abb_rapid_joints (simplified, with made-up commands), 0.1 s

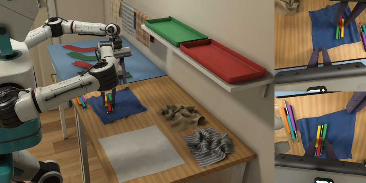R joints 102 6 -98 82 -77 85 -2, 452 30 806, 0 0 -100, 97 -23 0, 33. L joints 98 38 -96 74 -62 75 -56, 560 141 827, 0 -43 -90, -100 0 0, 15. Torso joints 197. Base. Camera 96 -1138 1554, 34 80 -50, 92 -39 0
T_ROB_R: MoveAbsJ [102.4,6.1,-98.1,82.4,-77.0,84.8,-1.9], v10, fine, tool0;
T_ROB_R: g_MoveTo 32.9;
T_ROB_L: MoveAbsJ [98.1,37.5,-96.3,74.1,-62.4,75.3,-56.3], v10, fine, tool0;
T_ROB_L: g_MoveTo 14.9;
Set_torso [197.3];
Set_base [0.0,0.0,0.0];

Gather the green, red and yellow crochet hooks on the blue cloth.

T_ROB_R: MoveAbsJ [102.8,5.9,-97.8,81.8,-76.6,85.4,-2.2], v40, fine, tool0;
T_ROB_R: g_MoveTo 26.9;
T_ROB_L: MoveAbsJ [99.2,42.0,-96.1,80.5,-62.7,75.5,-54.1], v300, fine, tool0;
T_ROB_L: g_MoveTo 19.9;
Set_base [-0.1,0.0,0.0];
